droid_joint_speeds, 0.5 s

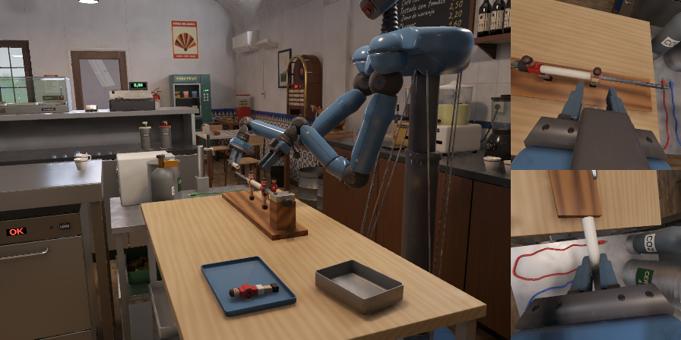R joints 14 41 68 34 -97 53, 701 -239 127, 26 51 -82, 79 38 49, 18. L joints -35 11 121 -39 -101 41, 525 70 174, 65 29 -70, 41 -91 0, 44. Torso joints 695. Base. Camera 389 1727 483, 10 -98 -19, -99 -10 -2

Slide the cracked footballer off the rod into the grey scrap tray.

[0.35, 0.18, -0.21, 0.06, -0.17, -0.29, 1.00, 0.01, 0.02, -0.04, -0.01, 0.00, 0.02, 0.53, 0.000, 0.000, 0.000, 0.000]
